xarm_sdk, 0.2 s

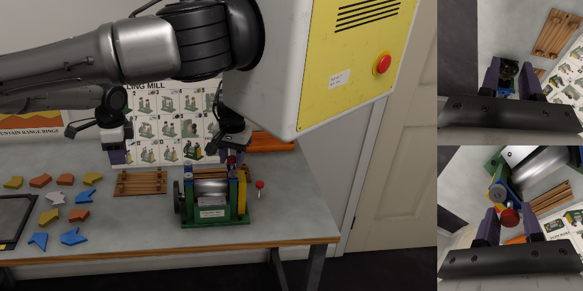R 232 4 204, -1 -1 -100, 85 53 -1, 35. L 371 272 249, 0 0 -100, 88 -47 0, 31. Base. Camera -422 521 830, 66 -48 -57, -59 -81 -1
right.set_servo_cartesian([232.0, 4.2, 204.5, -179.3, 0.3, 122.1])
right.set_gripper_position(320)
left.set_servo_cartesian([371.4, 271.9, 249.2, 179.8, 0.2, 61.8])
left.set_gripper_position(280)
base.move(0.0, 0.0, 0.0)

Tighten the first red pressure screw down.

right.set_servo_cartesian([232.1, 4.2, 204.5, -179.1, 0.0, 126.8])
left.set_servo_cartesian([371.3, 272.2, 249.4, 179.8, 0.1, 61.8])
base.move(0.0, -0.2, 0.0)
